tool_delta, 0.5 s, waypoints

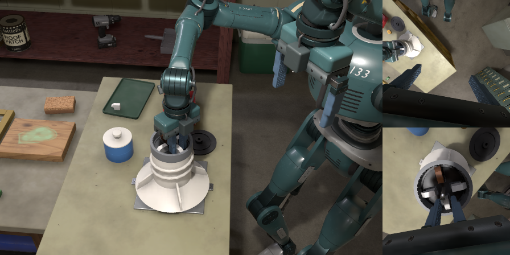R -24 820 804, 1 100 -1, 76 0 65, 22. L 193 470 576, 0 100 0, 52 0 -86, 110. Base. Camera 1002, 1 68 73, 100 -1 0

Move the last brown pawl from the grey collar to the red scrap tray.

R510501451500500502500 L500500500 B499500500
